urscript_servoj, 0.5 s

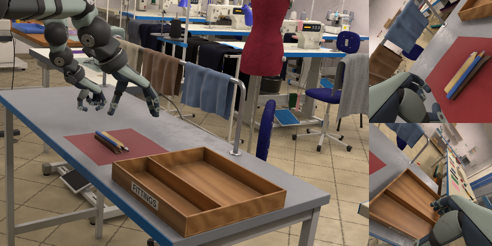R joints 150 67 40 122 61 7 -41, 470 -325 1043, 0 0 -100, 100 0 0, 81, tips 13 -10 103, 18 89 104, 3 90 105, -11 90 102. L joints 127 1 37 124 50 23 35, 453 107 911, 0 0 -100, -97 -23 0, 15, tips 14 -20 90, 14 -59 91, 6 -36 62, -8 -34 55. Torso joints 750. Base. Camera 192 -1344 1354, 36 89 -30, 93 -34 9
servoj([2.6190, 1.1667, 0.6974, 2.1227, 1.0611, 0.1177, -0.7133]) # right
rq_move(0) # right
set_thumb([0.013, -0.010, 0.103]) # right
set_index([0.018, 0.089, 0.104]) # right
set_middle([0.003, 0.090, 0.105]) # right
set_ring([-0.011, 0.090, 0.102]) # right
servoj([2.2154, 0.0218, 0.6501, 2.1678, 0.8746, 0.3995, 0.6063]) # left
rq_move(208) # left
set_thumb([0.014, -0.020, 0.090]) # left
set_index([0.014, -0.059, 0.091]) # left
set_middle([0.006, -0.036, 0.062]) # left
set_ring([-0.008, -0.034, 0.055]) # left
set_torso([0.750])
set_base([0.000, 0.000, 0.0000])

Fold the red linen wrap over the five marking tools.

servoj([2.6160, 1.1580, 0.6998, 2.1246, 1.0601, 0.1183, -0.7049]) # right
servoj([2.2161, 0.0381, 0.6454, 2.1699, 0.8623, 0.4017, 0.5913]) # left
set_base([0.002, -0.085, 0.2407])
